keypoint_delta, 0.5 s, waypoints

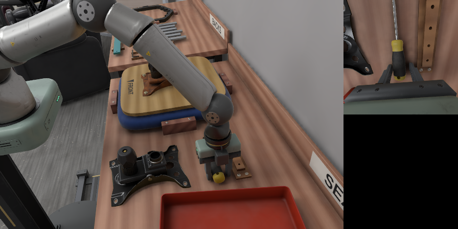R 65 609 544, 0 100 0, 99 0 15, 46. Base. Camera 624, -7 58 81, 99 11 0

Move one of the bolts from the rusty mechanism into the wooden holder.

R507448529504501488498500511 B500500500
